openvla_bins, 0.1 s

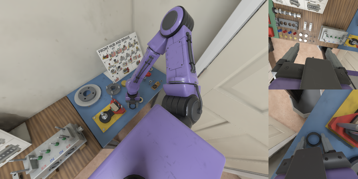R -12 124 682, 0 72 70, -100 1 -1, 53. L -565 256 166, 0 56 83, 70 -60 40, 94. Base. Head -46 56. Camera 659, 0 -56 -83

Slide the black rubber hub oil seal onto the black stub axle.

126 119 113 128 128 128 118 128 128 128 128 128 128 255 128 128 128 128 128
